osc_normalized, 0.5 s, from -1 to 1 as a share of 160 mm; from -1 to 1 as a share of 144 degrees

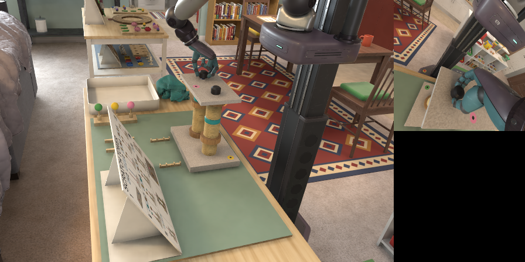R 369 -68 314, 0 -1 -100, -97 26 0, 28, tips 15 26 124, 24 69 125, 6 69 125, -10 41 57, -21 41 52. Base. Camera 794 1063 773, -30 -81 -51, -95 31 8

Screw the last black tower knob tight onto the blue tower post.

[-0.003, -0.010, 0.004, 0.000, -0.001, -0.412, 0.72, 0.000, 0.000, 0.000, 0.000, 0.000, 0.000, 0.000, 0.000, 0.000, 0.000, 0.000, 0.000, 0.000, 0.000, 0.000, 0.000, 0.000, 0.000]
